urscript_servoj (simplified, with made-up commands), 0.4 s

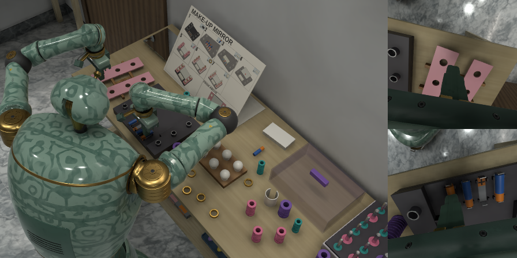R joints 108 25 -89 123 125 -111 -17, 417 -55 39, 1 1 -100, 47 88 1, 0. L joints 103 41 -70 103 141 -137 -95, 544 200 108, 0 0 -100, 48 88 0, 0. Torso joints 149. Base. Camera -487 -637 1438, 56 24 -79, 40 -92 0
right: servoj([1.8773, 0.4290, -1.5449, 2.1466, 2.1873, -1.9381, -0.3033])
right: rq_move(255)
left: servoj([1.7999, 0.7168, -1.2175, 1.7981, 2.4684, -2.3928, -1.6659])
left: rq_move(255)
set_torso([0.149])
set_base([0.000, 0.000, 0.0000])

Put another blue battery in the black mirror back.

right: servoj([1.9265, 0.4274, -1.5390, 2.1514, 2.2433, -1.9397, -0.2949])
left: servoj([1.8067, 0.7192, -1.2189, 1.8035, 2.4743, -2.3934, -1.6607])
left: rq_move(254)
set_torso([0.148])
set_base([0.000, 0.000, 0.0007])
